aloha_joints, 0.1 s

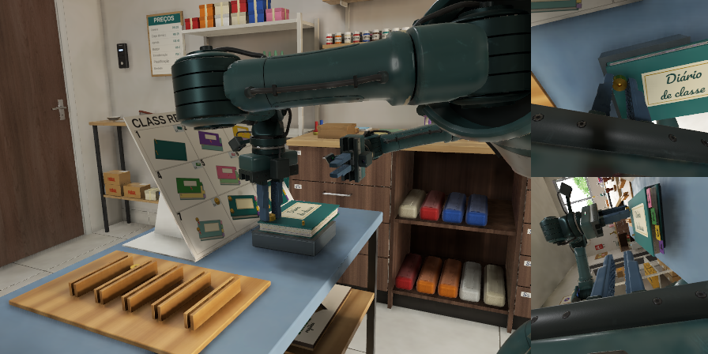R joints 56 44 -74 80 -24 63 -10, 465 -72 117, -16 98 -12, 2 -12 -99, 14. L joints 85 40 -94 102 -96 83 53, 455 160 68, 0 0 -100, -15 -99 0, 19. Torso joints 403. Base. Camera -121 743 322, 69 -69 -22, -71 -70 -3
[1.475, 0.704, -1.642, 1.781, -1.670, 1.457, 0.933, 0.17, 0.984, 0.766, -1.297, 1.403, -0.414, 1.099, -0.178, 0.13, 0.403, 0.000, 0.000, 0.000]

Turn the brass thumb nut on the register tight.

[1.479, 0.703, -1.647, 1.781, -1.668, 1.454, 0.428, 0.12, 0.983, 0.765, -1.297, 1.403, -0.414, 1.099, -0.178, 0.13, 0.403, 0.000, 0.000, 0.000]
